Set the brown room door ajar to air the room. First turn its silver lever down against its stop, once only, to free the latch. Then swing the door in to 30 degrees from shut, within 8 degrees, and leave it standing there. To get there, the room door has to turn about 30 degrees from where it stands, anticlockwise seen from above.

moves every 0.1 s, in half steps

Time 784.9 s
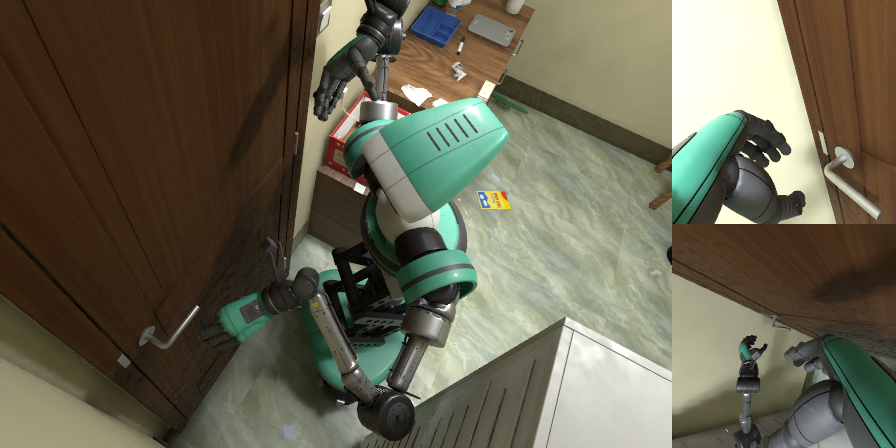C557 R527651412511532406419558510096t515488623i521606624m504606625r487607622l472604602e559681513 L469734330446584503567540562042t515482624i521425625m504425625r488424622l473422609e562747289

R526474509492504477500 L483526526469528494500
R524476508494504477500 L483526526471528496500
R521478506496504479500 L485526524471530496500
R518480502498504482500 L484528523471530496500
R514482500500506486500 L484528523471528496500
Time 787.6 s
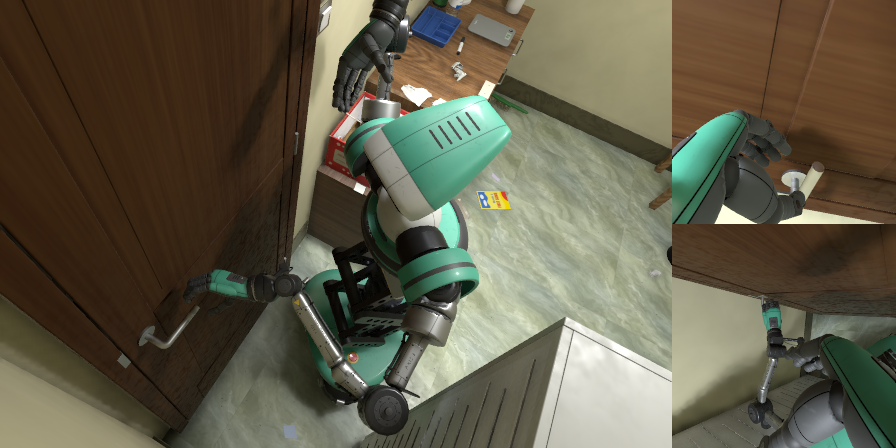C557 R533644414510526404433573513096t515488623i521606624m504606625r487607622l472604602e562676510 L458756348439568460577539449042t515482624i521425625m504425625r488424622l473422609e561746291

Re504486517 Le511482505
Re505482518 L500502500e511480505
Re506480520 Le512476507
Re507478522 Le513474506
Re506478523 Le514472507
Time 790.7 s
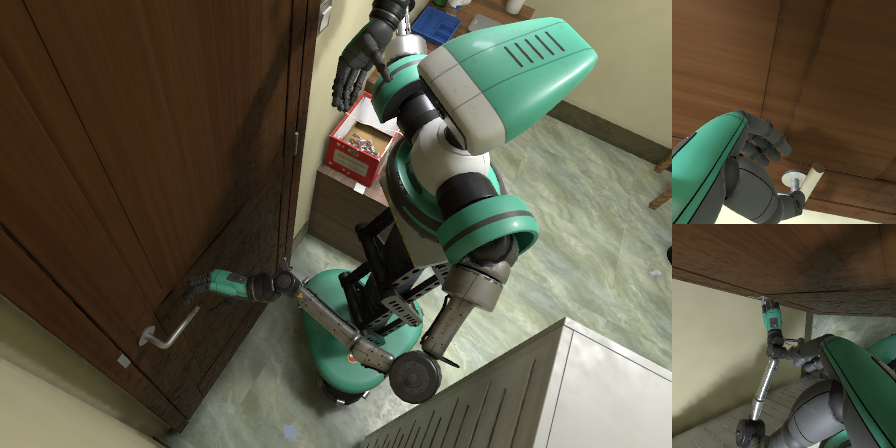C557 R533644414510526404433573513096t515488623i521606624m504606625r487607622l472604602e562653529 L458756348439569461577539449042t515482624i521425625m504425625r488424622l473422609e571716301

L496500491511500495500
R500498500 L485512481519498489500
L472524476526498488500t500498500i500502500m500503500r500503500l500502500
L463538477521500491500t500496500i500504500m500505500r500505500l500505500
L461546478511500495500i500504500r500505500
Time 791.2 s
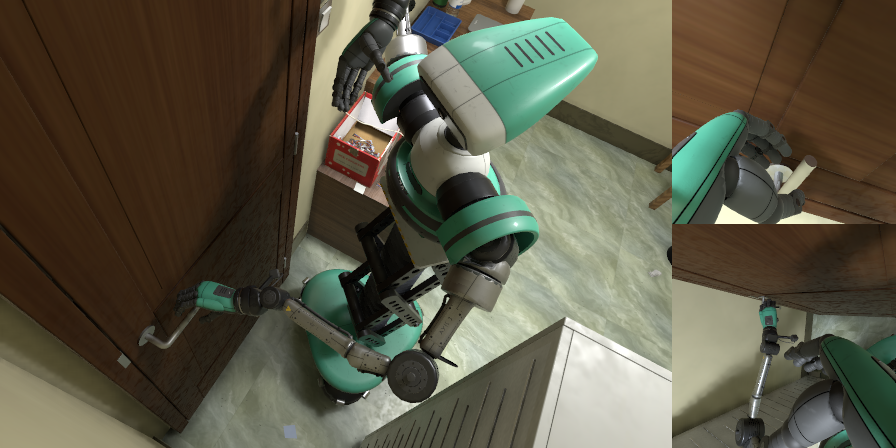C557 R533644414510526404433573513096t515488623i521606624m504606625r487607622l472604602e562653529 L452762343445578472580541456036t515479624i521427625m504428625r488428622l473426609e569716302

L465554480505500497500t500496500i500504500m500505500r500505500l500505500
L469552479t500497500i500504500m500505500r500505500l500505500
L476546482t500497500i500504500m500505500r500505500l500505500
L480540484t500497500i500504500m500505500r500505500l500505500
L481536486t500497500i500504500m500505500r500505500l500505500
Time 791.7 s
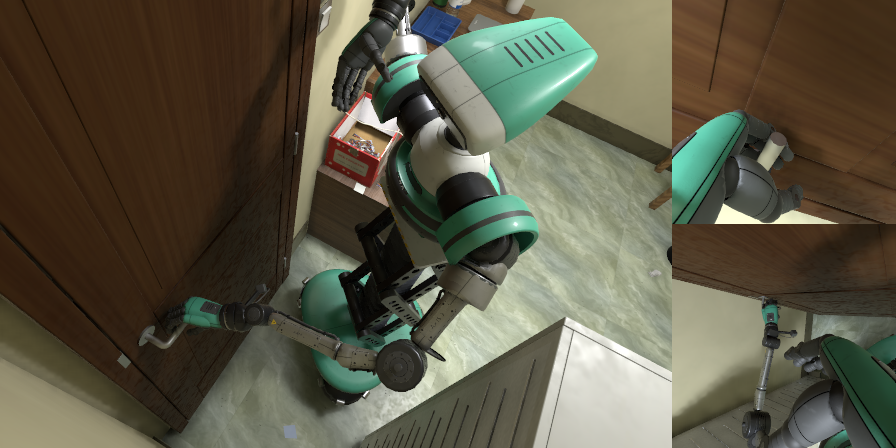C557 R533644414510526404433573513096t515488623i521606624m504606625r487607622l472604602e562652529 L445774339446579473580540456025t515475624i521433625m504435625r488435622l472433609e565720308

L481534486498500501500t500497500i500504500m500505500r500505500l500505500
L484532487490502507500t500496500i500504500m500505500r500505500l500505500
L486532486480504513500t500496500i500504500m500505500r500505500l500505500
L488530486471504517500t500496500i500504500m500505500r500505500l500505500e508544538
L488532482466504518500t500496500i500504500m500505500r500505500l500505500e510546544
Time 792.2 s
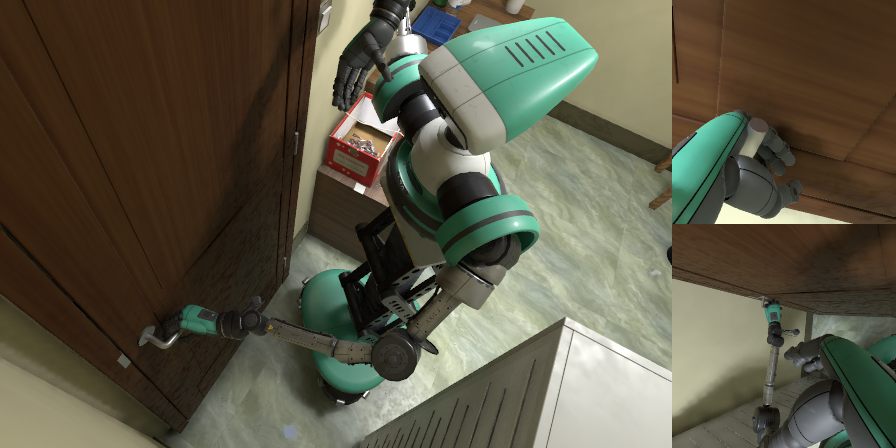C557 R533644414510526404433573513096t515488623i521606624m504606625r487607622l472604602e562652529 L441781335438570464576540449013t515469624i521440625m504443625r488443622l472441609e565728315

L484528477463504517500t500496500i500505500m500505500r500505500l500505500e511550553
L484530472463504517500t500496500i500505500m500505500r500505500l500505500e512554564
L484528469467504515500t499496500i500505500m500504500e507546565
L489526469470502513500t499496500i500505500e499526549
L491520472472502512500t500496500i500505500e488504525
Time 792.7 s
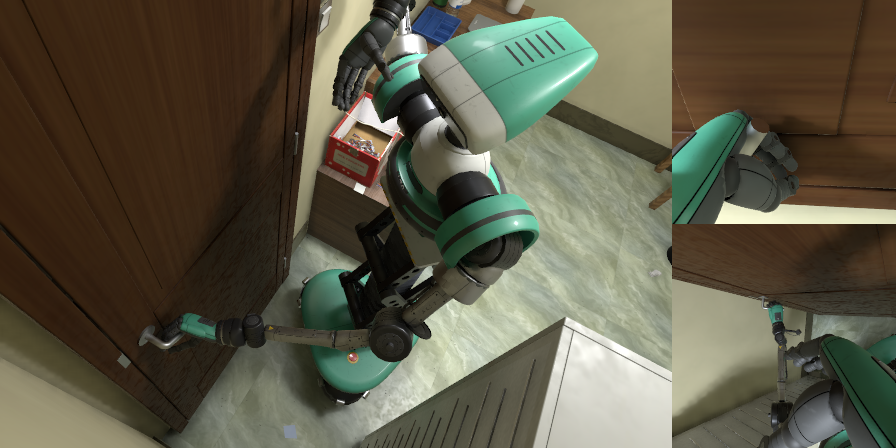C557 R533644414510526404433573512096t515488623i521606624m504606625r487607622l472604602e563652529 L438787330430551450569533436000t515463624i521447626m504449625r488449622l472447609e566737328

L491512475473502513500t500495500e479488504
L492508477477502513500t500495500
L494506480483500511500t500495500
L496504483490500507500t501495498i500504498m500502499
Lt502482492i499511495m500505497l501501500
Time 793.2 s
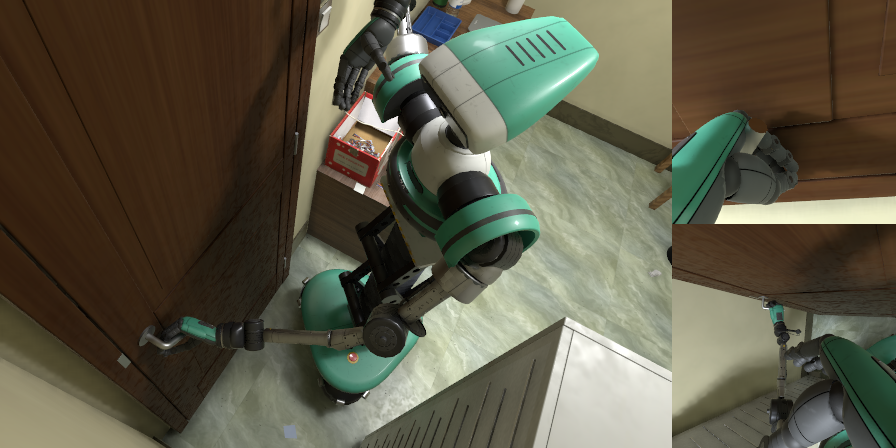C557 R534644415510526404433573512096t515488623i521606624m504606625r487607622l472604602e562652529 L436787328426539445567529431000t515459624i521449625m504450625r488449622l472447609e562735329

Lt501488495i499508497m500503498
L499506484497500502500t501498499i500503499m500501500
Lm500500501
Lt501499499i500503499
L498508482493500504500
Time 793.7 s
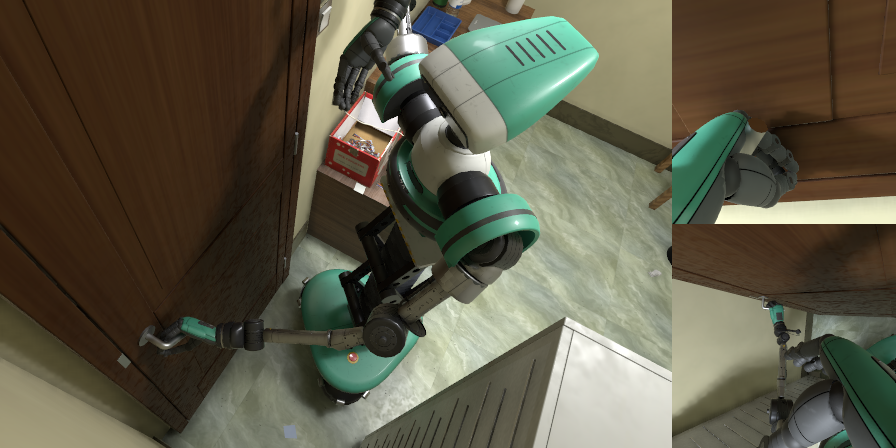C557 R534644414510526404433573512096t515488623i521606624m504606625r487607622l472604602e562652529 L436787328426539445567529431000t515459623i522449625m504451625r488449622l473448609e562735329

L502510477490498507500t500497499m500500499
L521510469490496507500
L544512458492490503500
L575514447492484503500
L598512442492480503500
